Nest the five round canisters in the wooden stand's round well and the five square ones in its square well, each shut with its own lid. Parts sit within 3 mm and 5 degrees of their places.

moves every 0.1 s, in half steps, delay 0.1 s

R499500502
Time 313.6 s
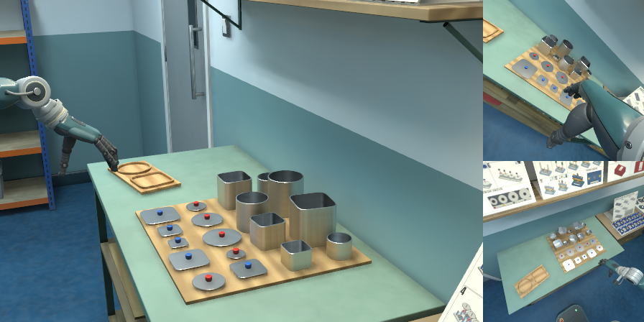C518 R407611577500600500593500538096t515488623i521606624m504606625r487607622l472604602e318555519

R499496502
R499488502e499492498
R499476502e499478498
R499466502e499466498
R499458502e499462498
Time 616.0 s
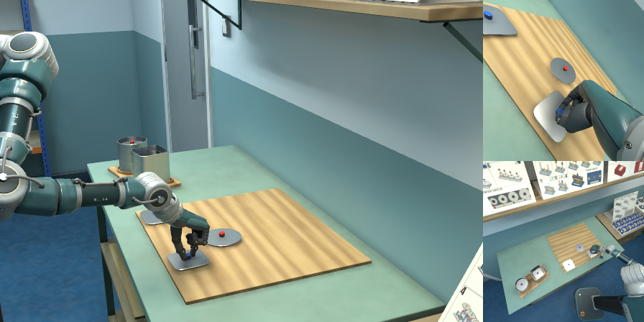C518 R466663569501600500572499570004t515532624i516558625m507544569r490540561l480539555e383597506

Rm500500497r500501498
Rl500501499
hold
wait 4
R497482505
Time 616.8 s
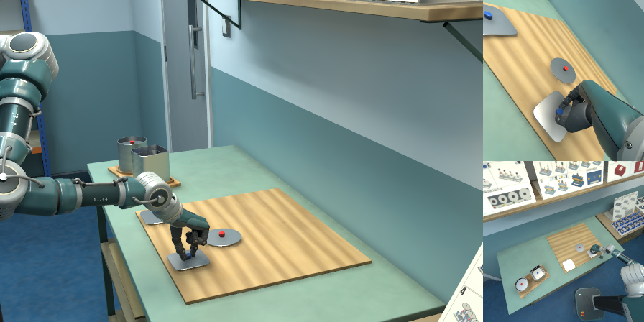C518 R466663569501600500572499570004t515532625i516558626m507544566r490541559l479540553e383597506

R496464509
R492444525500498500500
R484434543
R476438568500498500500t501507498i501493498r499501500l500501500
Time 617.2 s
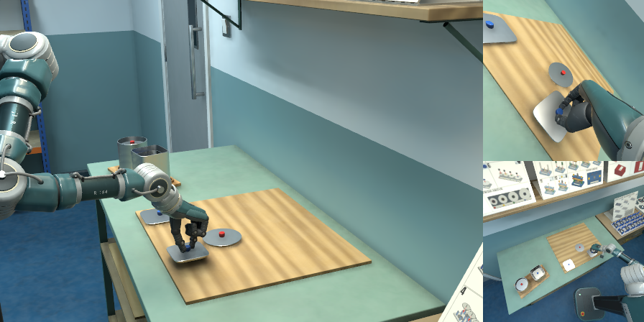C518 R466656571501600500571499570004t515532625i516558626m507544566r490541559l479540553e384595505

R472450590500498500500t501509497i501492497r499501499l500501499
R468466601500496500500t501510497i501490497m500501498r500501498
R467478606500496500500t501511497i501489496r500501498l500501499e530556552
R465484606500496500500t502512497i502488496r500501498l500501499
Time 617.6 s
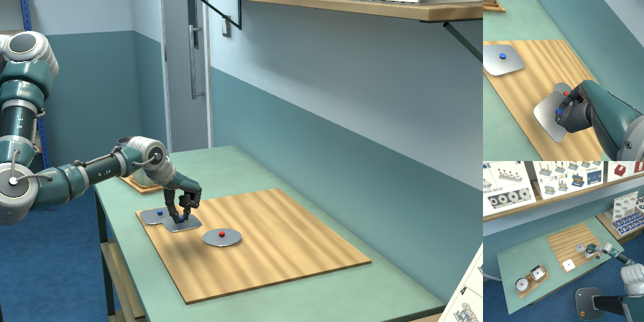C518 R460646589501600500570499571004t515532624i516558626m507544565r490542558l478541552e388601510

R465484606500496500500t502513496m500500499e551544555
R465484606500496500500l500500499e577522544
R465484606500496500500e577524557
R465484606500496500500
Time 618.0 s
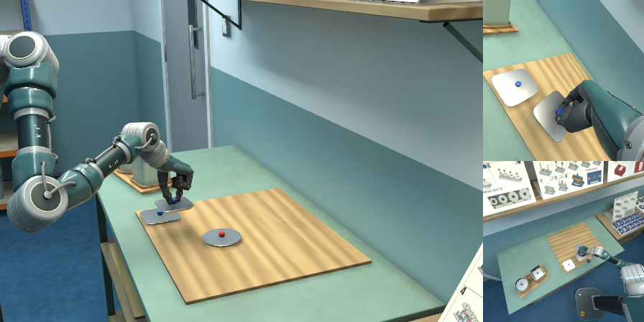C518 R453642611501600500568499573004t515533624i516558626m507545563r490543556l478542551e399610521

R463484607500496500500t501510497i502489496m500500499
R463484607500494500500t501506498i501493498
R465484606500494500500t501508498i501492497
R465484606500496500500t501507498i501494498
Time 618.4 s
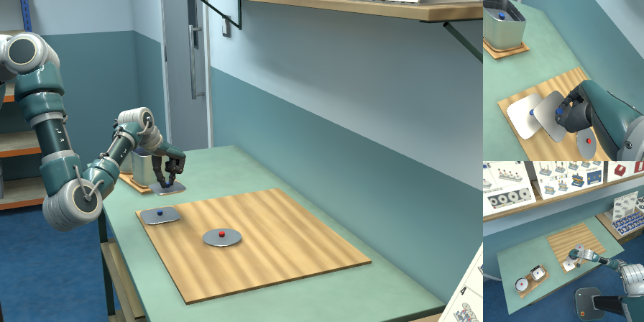C518 R446639634501600500566499576004t515532624i516558626m507545563r490543556l478542551e409619540

R465484604500496500500t501506498i501495498m500500502r500500501l501500501
R465482604501496502500l501499502
R465482604501494502500m500499503r500499502
R464482602t501507498i501493498
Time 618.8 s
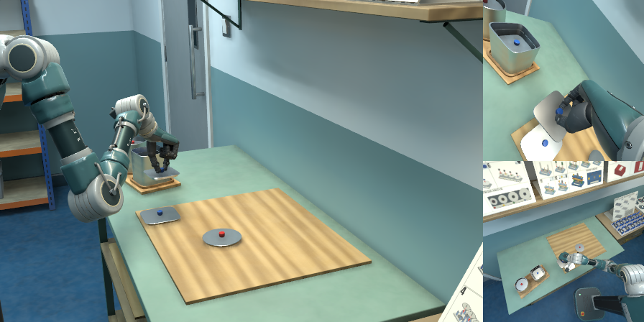C518 R439636656500600500563500577004t515532624i516558626m507545564r490543557l478541552e415624563

R464484602502496499500t501508498i501491497m499500500r499500500
R462484603502496499500t501509498i501490497m500501498r500501499l500501499
R464484600502496499500t501511497i501489496r500501498
R464484600502496499500t501512497i502488496
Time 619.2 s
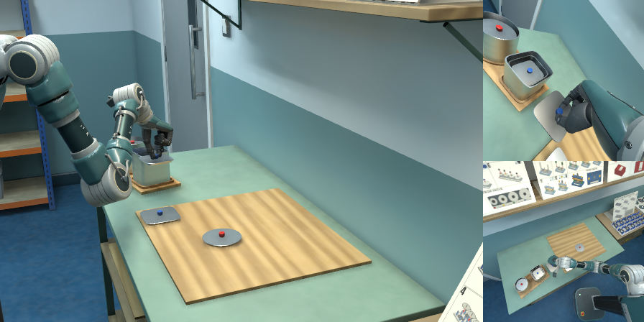C518 R432633679500600500561500579004t515532624i516558625m506545565r490542558l478541552e415623586

R464484600t501513496m500500499l500500499
R467488595500498500500i502488496
R470494584500496500500
R478502559i502487496
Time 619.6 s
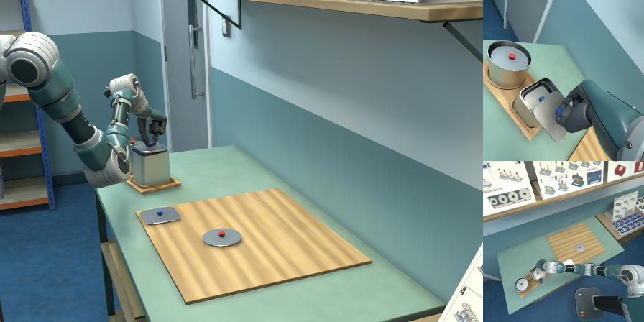C518 R425631701500600499559501581004t515533624i516558625m507545563r490543556l478542551e411619607

R484508535
R491508515
R497504503t501508498i501491497r500501499
Rt501505499i501494498r500501500
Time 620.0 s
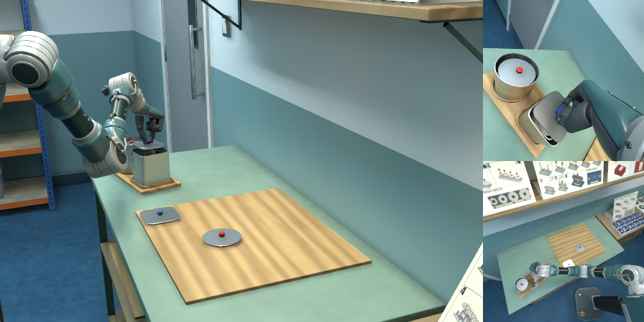C518 R422632711500600499558501581003t515533624i516558626m507545563r490543556l478541551e408616614

Rm500500502r500500501l501500501
Rr500499502
Rm500499502l501499502
hold
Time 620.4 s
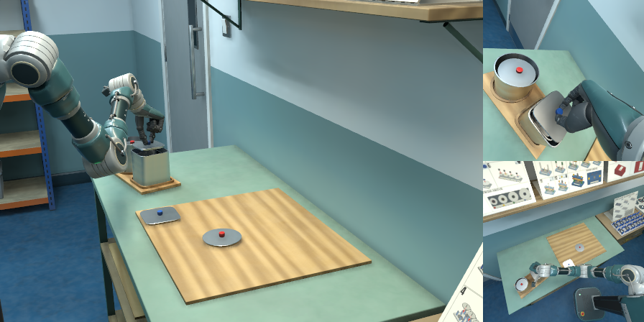C518 R422633711500600500558500581004t515532624i516558626m507545564r490543557l479541552e408616614

hold
R499498496
R498498494
hold
hold
